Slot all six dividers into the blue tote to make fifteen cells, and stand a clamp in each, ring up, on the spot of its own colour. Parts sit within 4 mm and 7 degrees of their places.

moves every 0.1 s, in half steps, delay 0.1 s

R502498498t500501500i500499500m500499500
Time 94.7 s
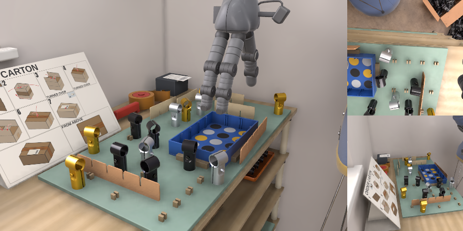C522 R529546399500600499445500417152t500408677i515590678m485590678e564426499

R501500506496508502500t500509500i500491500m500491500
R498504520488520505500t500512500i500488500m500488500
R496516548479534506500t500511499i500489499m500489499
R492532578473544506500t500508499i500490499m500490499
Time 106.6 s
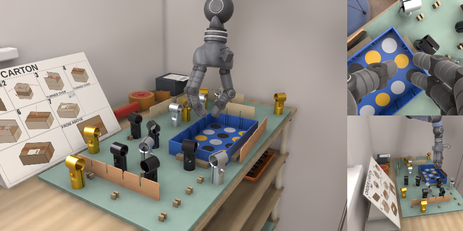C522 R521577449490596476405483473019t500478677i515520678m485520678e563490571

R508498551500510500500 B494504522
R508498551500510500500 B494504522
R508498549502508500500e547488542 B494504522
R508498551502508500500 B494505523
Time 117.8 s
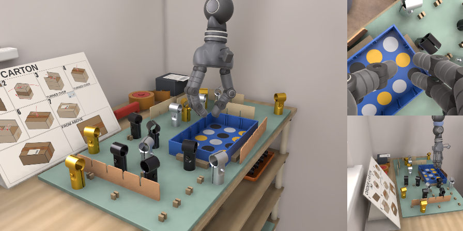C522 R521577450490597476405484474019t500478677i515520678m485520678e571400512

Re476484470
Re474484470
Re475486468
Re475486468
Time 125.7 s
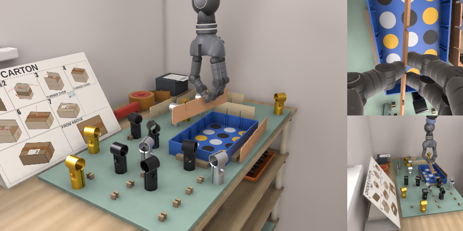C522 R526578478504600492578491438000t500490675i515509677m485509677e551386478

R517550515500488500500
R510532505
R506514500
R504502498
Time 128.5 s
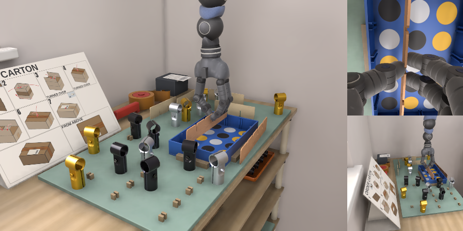C522 R528593482506600494582492444000t500490675i515509677m485509677e544398482

R502508498
R502508498
R504508500
R504508500
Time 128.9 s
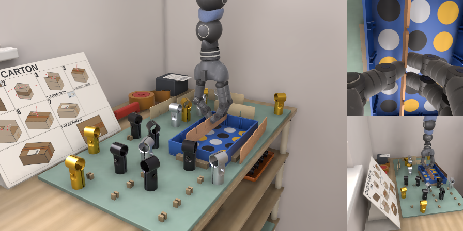C522 R528595481506600494582492444000t500490675i515509677m485509677e544400483

R502510500
R502510500
R502508500
R502508500
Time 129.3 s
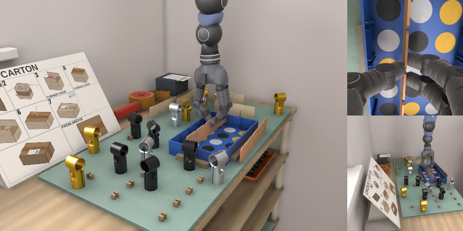C522 R528598482506600494582492444000t500490675i515509677m485509677e543402483

R504508500
R504510500
R502510500
R502508498
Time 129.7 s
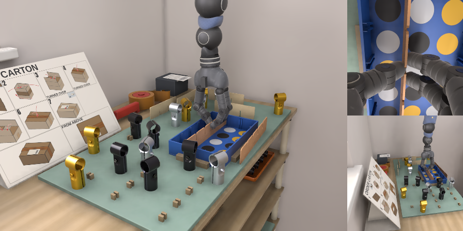C522 R528600482506600494582491444000t500490675i515509677m485509677e542405484

R502508498
R504506500
R504496500
hold
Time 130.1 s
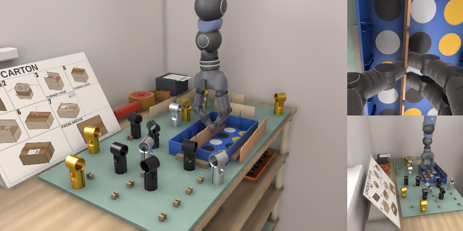C522 R528602481506600494582492444000t500490675i515509677m485509677e542406485

R502498500
hold
hold
hold
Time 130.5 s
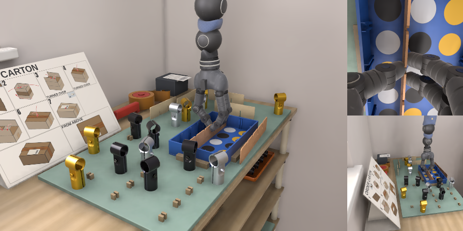C522 R528601481506600494582492444000t500490675i515509677m485509677e542406485

Rt500520489i500484493m500483492
Rt500509496i500493497m500492497
Rt500499500i500501500m500501500
Rt500498500i500502500m500502500
Rt500498500i500503500m500503500
Rt500497500i500503500m500503500
Rt500494500i500506500m500506500
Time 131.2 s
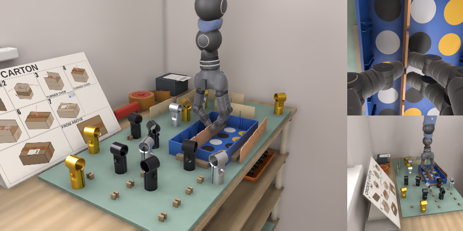C522 R528601481506600494582492444003t500486676i515512678m485512678e542406485

hold
Ri500504500m500504500
Rt500498501
R504496500
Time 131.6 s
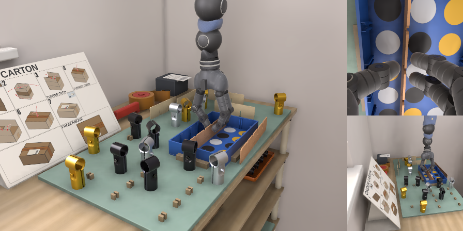C522 R528601481506600494582492444014t500481676i515517678m485517678e542406485

R506478500
R510456501t500498500i500503500m500503500
R524438504t500498500
R542434507500498500500t500498500
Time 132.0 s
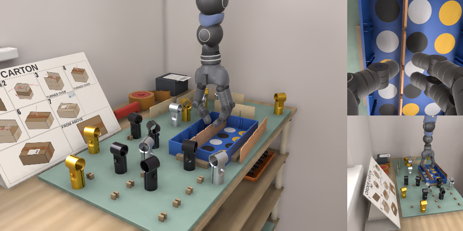C522 R530594482506600495582492444018t500479677i515519678m485519678e544399482

R567446514
R591466522500496498500
R606488525500494498500
R614504524
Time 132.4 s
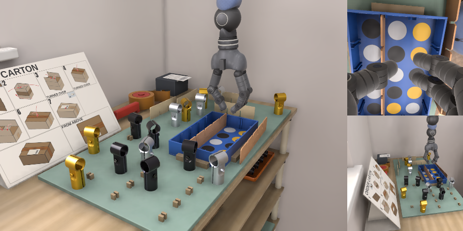C522 R547587486507600495584492446020t500478677i515520678m485520678e549391481

R614514524500496500500
R608518523500496500500
R589518519500496498500
R561516511
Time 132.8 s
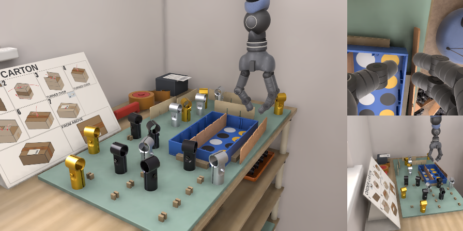C522 R568591490507600495585492449020t500478677i515520678m485520678e548396485

R536512505
R516508501
R506504500
hold
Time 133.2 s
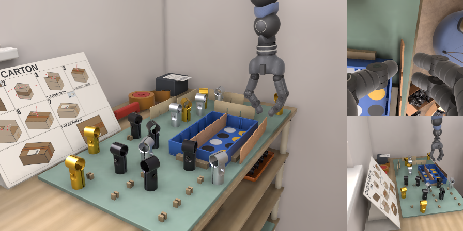C522 R573593491507600495586491449020t500478677i515520678m485520678e548399487

R502498500
hold
Rt500502500i500499500m500499500
R502512500t500503499
R502532502500498502500t500501500i500500501
R502542502t500505500i500496500m500496500
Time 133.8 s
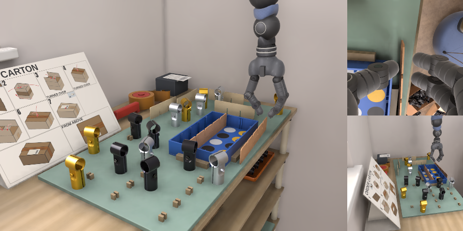C522 R573596491507600495586492449017t500480676i515520678m485520678e547402489

R502536502m500496500
R502522500i500495500m500496500
R504510498t500505500i500495500m500496500
R504502498i500496500m500496500
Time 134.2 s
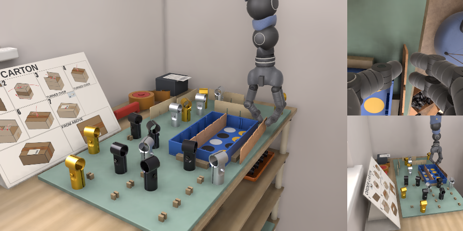C522 R573602492507600495586492450007t500485676i515515678m485515678e545408491

Rt500505500i500495500m500496500
Rt500505500i500495500m500495500
Rt500501500i500495500m500495500
Rt500502499i500498499m500499499
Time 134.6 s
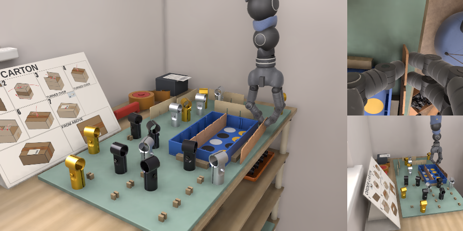C522 R573602491507600495586492450000t500489677i515511679m485511678e545409491

R502500500t500512494i500491496m500492496
Rt500522489i500485493m500486493
Rt500525486i500481491m500482491
R502490498
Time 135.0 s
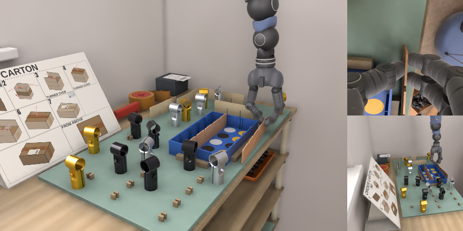C522 R573603492507600495586492450000t500491676i515510678m485511677e545409491

R502466498i500481491m500482492
R502442500
R502432500e513440467
R498430500
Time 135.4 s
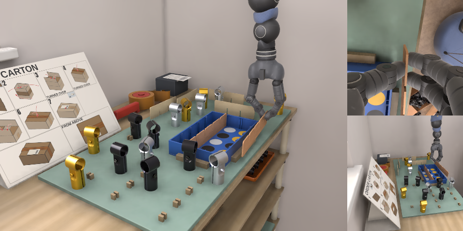C522 R573593491507600496586492450000t500491676i515510678m485510677e547399487

R486430499500502500500
R466436499498504500500
R442458499496506500500
R426482500496506502500
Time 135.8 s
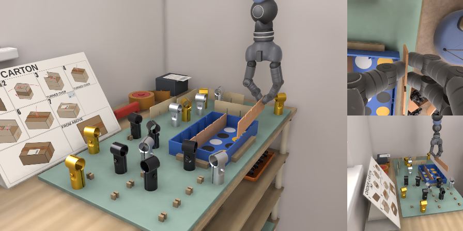C522 R566581491507600494585492448000t500491676i515510678m485510677e552386480

R420510499496506502500
R430526498498504502500
R456536498498504502500
R480534498
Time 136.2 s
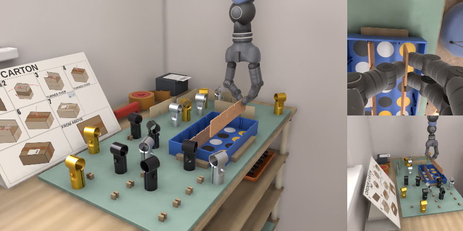C522 R551585491506600492583491445000t500491676i515510678m485510677e550390482

R496522500
R502510498
hold
hold
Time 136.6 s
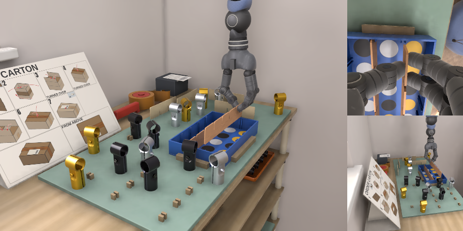C522 R550589491505600492583491445000t500491676i515510678m485510677e549393483

hold
R502502500
R502506502502502502500
R502508502
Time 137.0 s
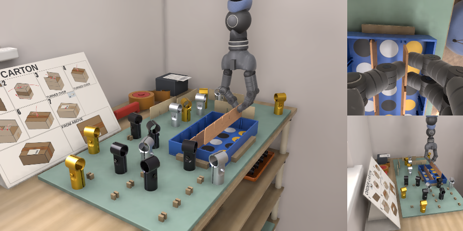C522 R550590491505600492583492444000t500491676i515510678m485510677e549394484

R504508500
R504510500
R504508500
R504504502
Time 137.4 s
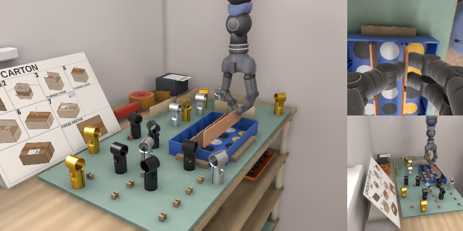C522 R550592491504600492582492444000t500491676i515510678m485510677e548396485

R504502502
R504500502
R504498500502500498500
R502498500
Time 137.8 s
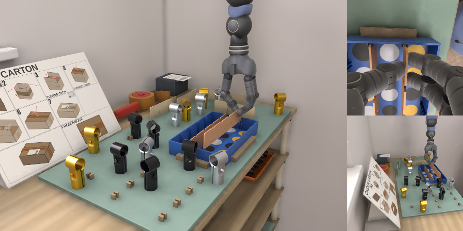C522 R551593492505600493582492444000t500491676i515510678m485510677e548397485

R502498498504500498500
R500500498504500498500
R500502498
R502506498
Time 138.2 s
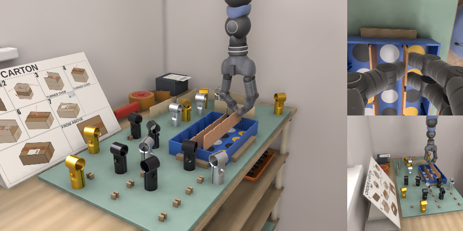C522 R550594491506600495582492444000t500491676i515510678m485510677e547397484

R502508498
R502510500
R504510500
R504508498
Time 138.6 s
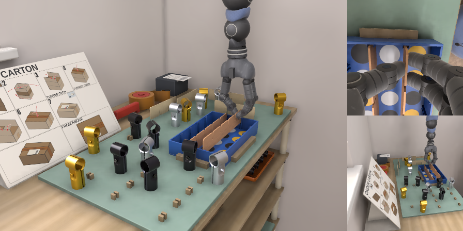C522 R550596491506600495582492444000t500491676i515510678m485510677e546400485

R502508498
R502508500
R504510500
R504510500
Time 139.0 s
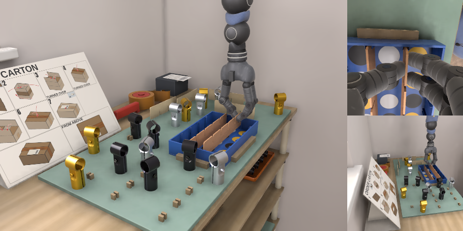C522 R550598491506600495582492444000t500491676i515510678m485510677e545402486

R502510500
R502508500
R502508500
R502508500
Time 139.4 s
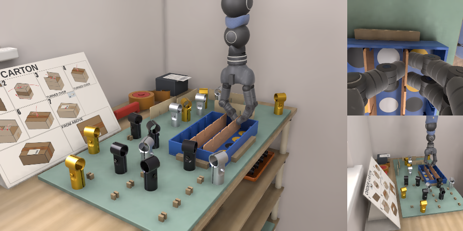C522 R550601491506600495582492444000t500491676i515510678m485510677e544404487

R502510500
R502506500
R502498500
hold
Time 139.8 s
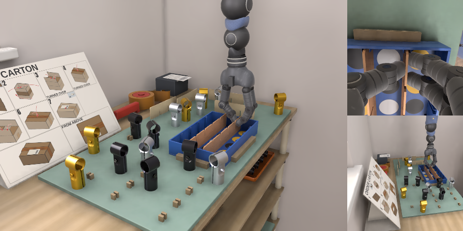C522 R550602491506600495582492444000t500491676i515510678m485510677e544405488

R504498500
hold
Rt500522488i500480490
hold
Rt500517491i500485493m500486494
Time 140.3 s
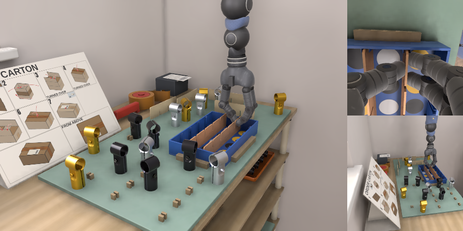C522 R550602491506600495582492444000t500491676i515510678m485510677e544405488

Rt500506497i500495498m500495498
Rt500499500i500501500m500501500
Rt500498500i500502500m500502500
Rt500497500i500503500m500503500
Rt500497500i500504500m500504500
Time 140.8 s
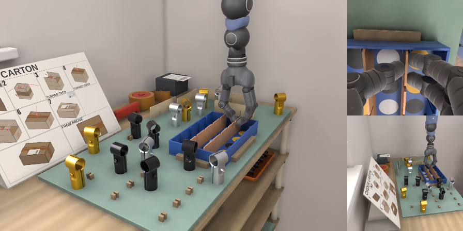C522 R550602491506600495582492444002t500488676i515512678m485513677e544405488

Rt500493500i500506500m500506500
Rm500504500
hold
hold
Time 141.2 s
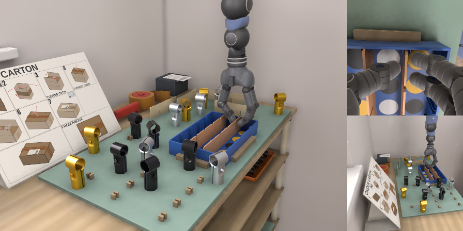C522 R550602491506600495582492444014t500481676i515518678m485518677e544405488

R502492500
R504472502500504500500
R507448507500512500500t500497500i500503500m500503500
R512436519500526500500
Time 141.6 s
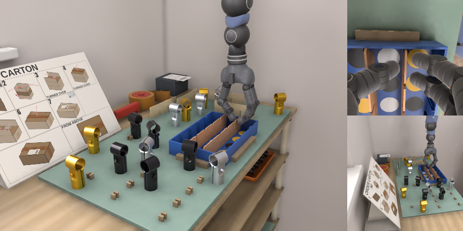C522 R551597492506600495580492441016t500480676i515518678m485518677e546400486

R520438530500542500500i500502500
R525456540500554500500
R526474546498562500500
R526490550498566500500
